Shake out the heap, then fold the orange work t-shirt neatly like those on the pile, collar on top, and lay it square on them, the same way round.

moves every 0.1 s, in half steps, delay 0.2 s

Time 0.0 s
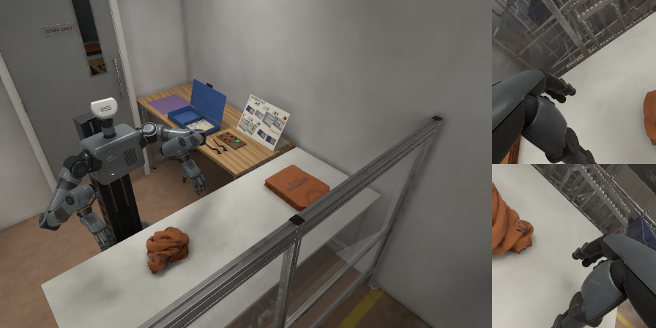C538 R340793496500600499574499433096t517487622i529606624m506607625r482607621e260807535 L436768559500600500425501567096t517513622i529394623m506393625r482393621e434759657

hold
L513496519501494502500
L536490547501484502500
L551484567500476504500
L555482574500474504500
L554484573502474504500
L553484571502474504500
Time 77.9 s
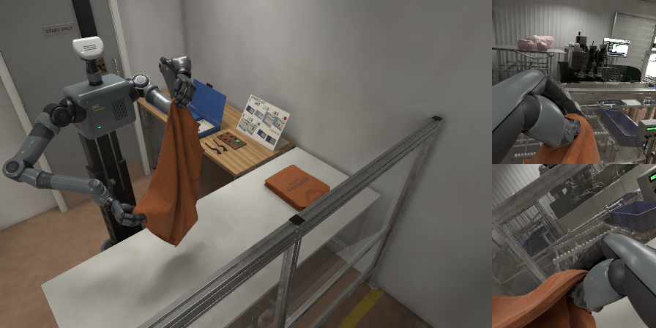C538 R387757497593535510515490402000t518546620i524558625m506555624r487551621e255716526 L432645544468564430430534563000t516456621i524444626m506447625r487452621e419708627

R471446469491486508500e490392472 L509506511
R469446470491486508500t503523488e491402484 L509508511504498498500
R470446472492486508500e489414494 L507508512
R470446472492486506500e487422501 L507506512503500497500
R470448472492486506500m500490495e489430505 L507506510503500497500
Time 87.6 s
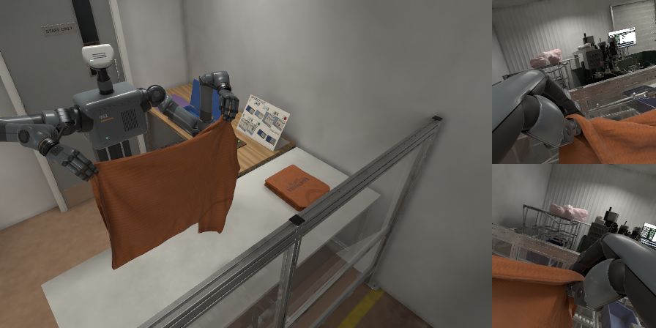C538 R370667463562578493557449435000t518547620i524558625m506556624r487551621e248664519 L478667557491575434443550565000t516456621i524444626m506447625r487452621e442727625

hold
hold
hold
R492492512500500500500
R495496509
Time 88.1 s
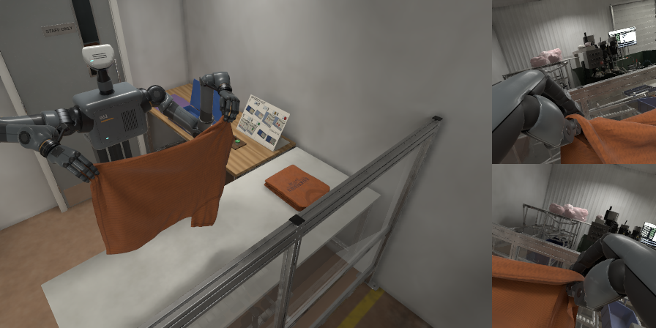C538 R372669460562578494557450435000t518547620i524558625m506556624r487551621e249664519 L480668553490575435443549566000t516456621i524444626m506447625r487452621e442727625

hold
R504504494500500500500
hold
hold
hold
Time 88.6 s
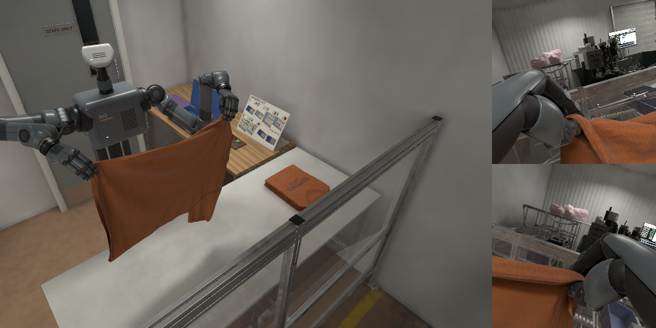C538 R372668461562578494557450435000t518547620i524558625m506556624r487551621e249664519 L479668554491575435443550565000t516456621i524444626m506447625r487452621e442727625

R496496506
hold
hold
hold
hold
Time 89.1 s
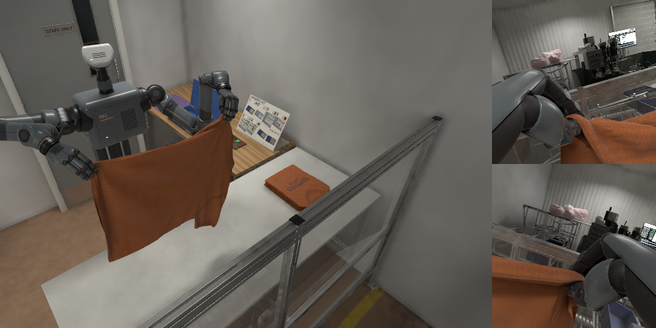C538 R371668462562578493557450435000t518547620i524558625m506556624r487551621e249664519 L479668555491575435443550565000t516456621i524444626m506447625r487452621e442727625

hold
hold
hold
hold
hold
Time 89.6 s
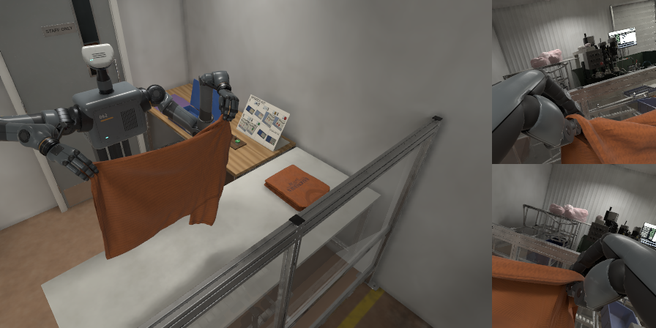C538 R371668462562578494557450435000t518547620i524558625m506556624r487551621e249664519 L479668555491575435443550565000t516456621i524444626m506447625r487452621e442727625

hold
hold
hold
hold
hold
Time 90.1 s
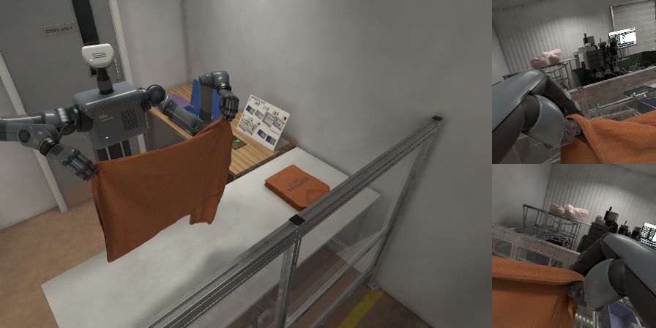C538 R372668462562578494557450435000t518547620i524558625m506556624r487551621e249664519 L479668555491575435443550565000t516456621i524444626m506447625r487452621e442727625

hold
R497452497 L503452503
R494410496 L504410505
R495428498 L502430505
R501488497 L504488500
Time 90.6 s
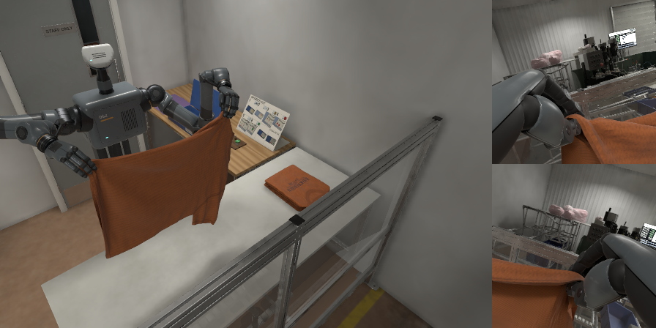C538 R371661461562578493557450435000t518547620i524558625m506556624r487551621e249663519 L479661555491575434443550565000t516456621i524444626m506447625r487452621e444724624

R523574472 L524576474
R542644447499502498500 L543646448
R536628453500500500500 L539628454
R518556481 L519550479
R484446518 L485442520
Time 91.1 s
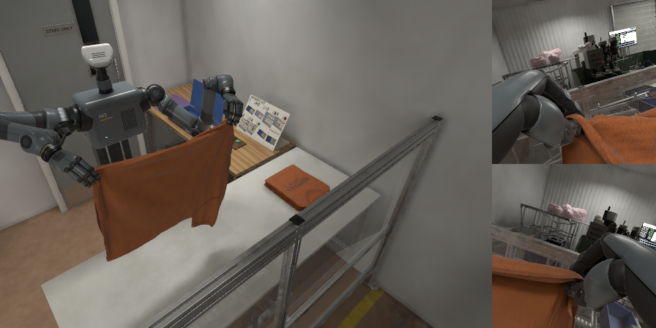C538 R377676454562578493557450435000t518547620i524558625m506556624r487551621e255656517 L485677548490575435443550566000t516456621i524444626m506447625r487452621e440730625

R453358553 L455356557e552420479
R450358561 L450356559
R470430535 L469428533
R510536487 L510536487
R549630442 L548632446
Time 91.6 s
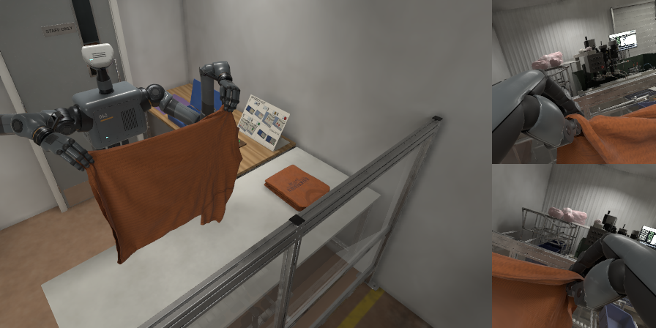C538 R369655463562578493557449435000t518547620i524558625m506556624r487551621e251661519 L478654557491575434443550565000t516456621i524444626m506447625r487452621e448717622

R555652436 L558652437
R531590467 L533590466
R493488510 L492484508
R456382548 L456380550
R443344564 L444342566e556412478
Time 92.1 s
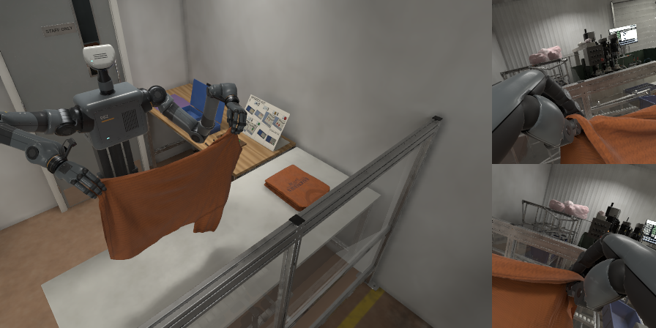C538 R378676452561579494557450435000t518547620i524558625m506555624r487551621e255657517 L487676547490575435443549566000t516456621i524444626m506447625r487452621e441729625

R461402546 L462398543
R499496503 L498494501
R540598456 L540600456
R558654433 L560658437
R540618456 L542618455
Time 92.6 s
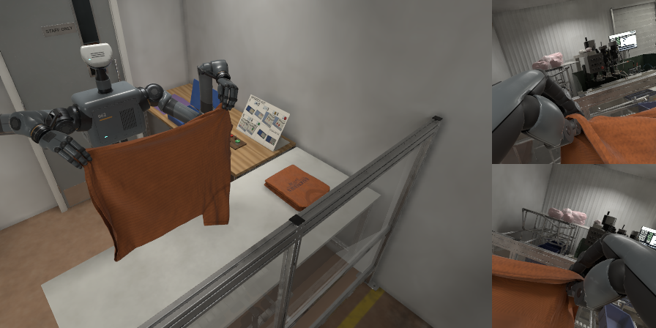C538 R370658461562578493556449435000t518547620i524558625m506555624r487551621e251662518 L479658555491575434443551565000t516456621i524444626m506447625r487452621e448718622

R508538492 L509534490
R477462523 L478458525
R464426538 L463422540
R473444529 L473440529
R495482509
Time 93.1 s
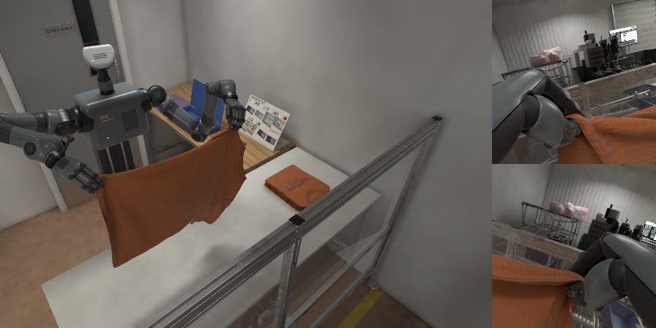C538 R376673455562578493557450435000t518547620i524558625m506555624r487551621e254657517 L485673549490575435443550565000t516456621i524444626m506447625r487452621e441729625

L508504494
R511504491
hold
hold
hold
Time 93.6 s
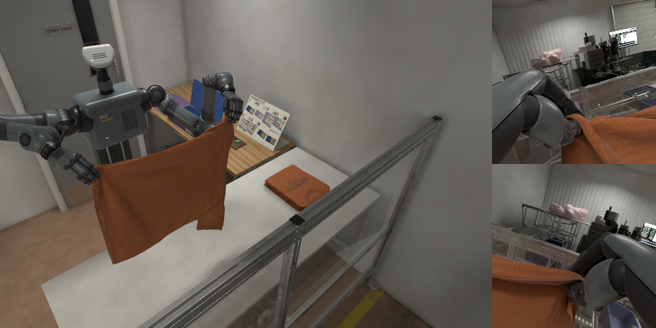C538 R375668456562579494557450435000t518547620i524558625m506555624r487551621e252660518 L484668551490575435443550566000t516456621i524444626m506447625r487452621e444725624

hold
R498498501
R501498497 L502500499
L500498500
R498498501
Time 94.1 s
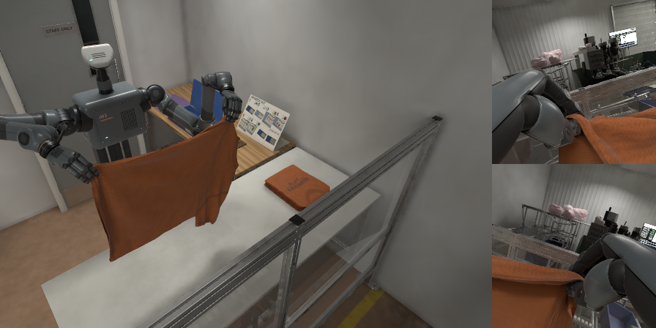C538 R374668457562578493557450435000t518547620i524558625m506555624r487551621e252661518 L482668552491575435443550565000t516456621i524444626m506447625r487452621e444725625

hold
hold
hold
hold
hold
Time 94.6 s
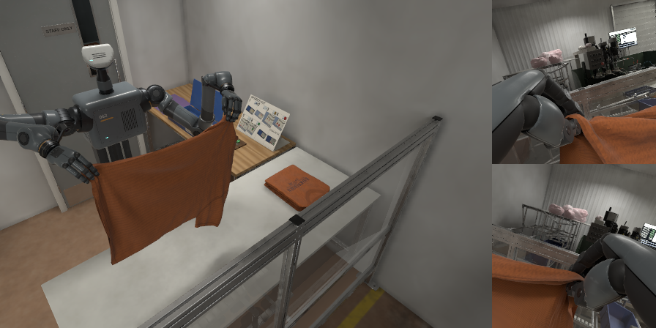C538 R373667458562578493557450435000t518547620i524558625m506555624r487551621e252661518 L482667552491575435443550565000t516456621i524444626m506447625r487452621e444725624

hold
L499500503
hold
hold
hold
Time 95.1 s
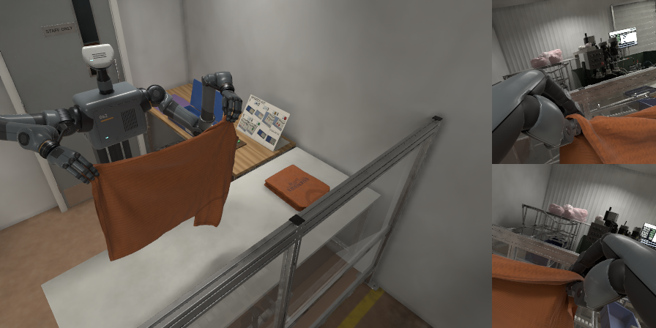C538 R374667457562578493557450435000t518547620i524558625m506555624r487551621e252661518 L482667552491575435443550565000t516456621i524444626m506447625r487452621e444725625

hold
hold
hold
hold
hold
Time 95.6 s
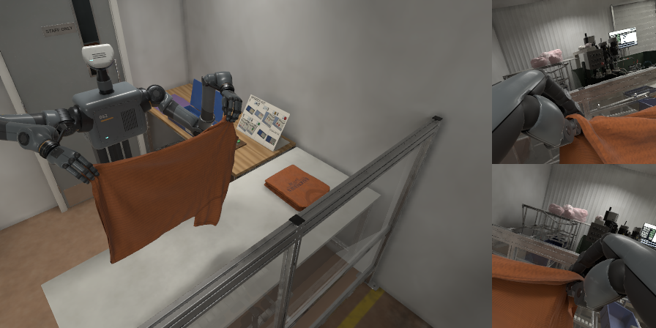C538 R374668457562578493557450435000t518547620i524558625m506555624r487551621e252661518 L482667552491575435443550565000t516456621i524444626m506447625r487452621e444725625

hold
hold
hold
hold
hold
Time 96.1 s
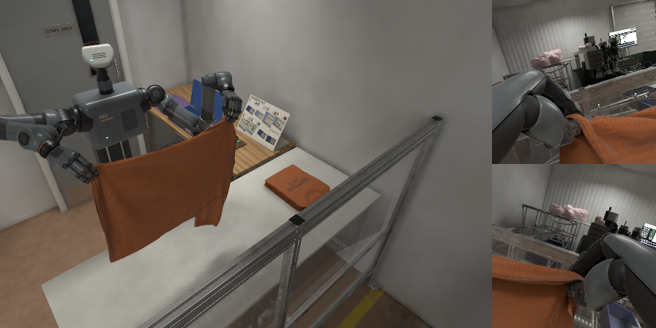C538 R374667457562578493557450435000t518547620i524558625m506555624r487551621e252661518 L482667552491575435443550565000t516456621i524444626m506447625r487452621e444725625

hold
hold
hold
hold
hold
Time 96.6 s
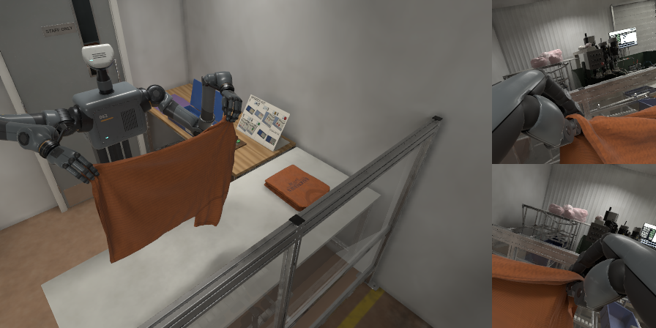C538 R374667457562578493557450435000t518547620i524558625m506555624r487551621e252661518 L482667552491575435443550565000t516456621i524444626m506447625r487452621e444725625

hold
hold
hold
hold
Re500508496
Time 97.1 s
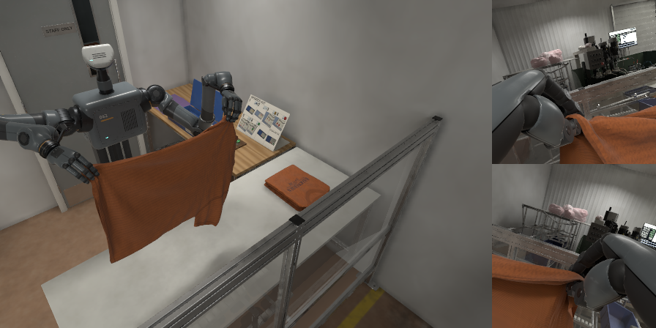C538 R374667457562578493557450435000t518547620i524558625m506555624r487551621e252661518 L482667552491575435443550565000t516456621i524444626m506447625r487452621e444725625

Re499516492
Re499518492
Re500524489
Re501532487
Re504538483
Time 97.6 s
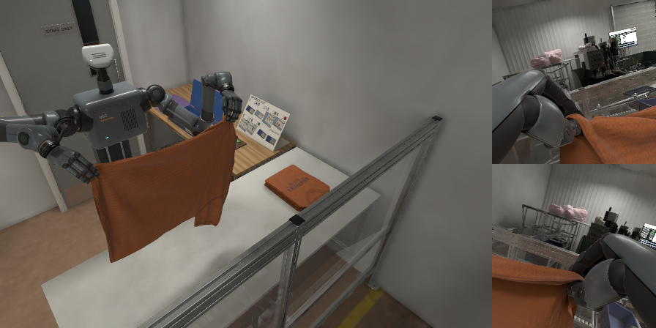C538 R373668457562578493557450435000t518547620i524558625m506555624r487551621e251665516 L482667552491575435443550565000t516456621i524444626m506447625r487452621e444725625

R507502490499500498500e508526483 L507502490499500498500
R519506468494502496500e515514480 L519506468495500493500
R528510450490502493500e529536466 L530512450492498491500
R534514443488502492500 L535516441492498491500
R536516443488502492500 L535516441492498491500
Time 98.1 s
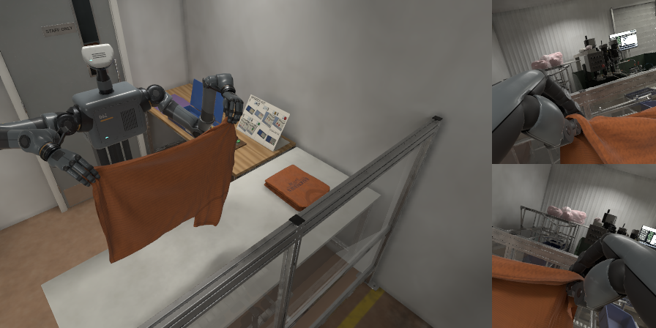C538 R377668452564576490555446436000t518547620i524558625m506555624r487551621e255673510 L486668547494573432445554563000t516456621i524444626m506447625r487452621e443726623

R534514443490502491500 L532514444491498489500
R531512447490502491500 L531512447491498489500
R530510450488502492500 L532512449491498489500
R533510451488502492500 L532512449490498491500
R534512448488504492500 L533514446490498491500
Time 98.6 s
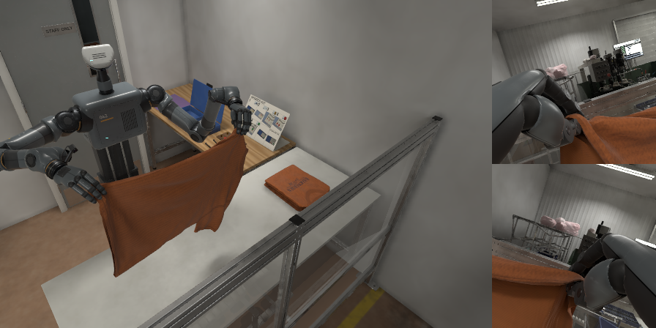C538 R385672438568571483551437441000t518547620i524558625m506555624r487551621e265685502 L494672532500569427449563559000t516456621i524444626m506447625r487452621e442726618

R532514444488504492500 L534514443491496489500
R532514444488502492500 L532514444491496489500
R530514445490502491500 L531512447491498489500
R531512447490502491500 L531512447491498489500
R532512449488504492500 L531512447492498491500
